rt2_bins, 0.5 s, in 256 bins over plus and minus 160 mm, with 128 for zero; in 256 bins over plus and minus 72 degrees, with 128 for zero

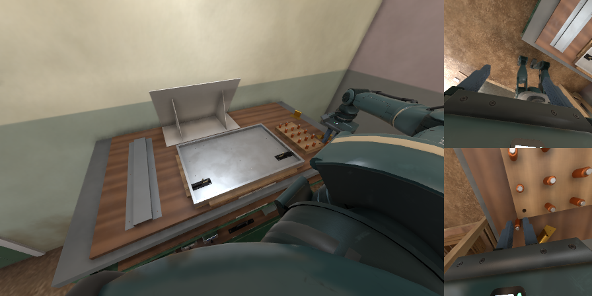R 195 -755 53, 0 0 -100, 97 -26 0, 21. L 333 249 372, 0 0 -100, 0 -100 0, 110. Base. Head -39 42. Camera 94 -53 483, 58 -47 -67, -63 -78 0

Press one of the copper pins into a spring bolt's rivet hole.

0 128 128 130 128 128 128 255 128 128 128 128 128 128 0 128 128 128 128 128
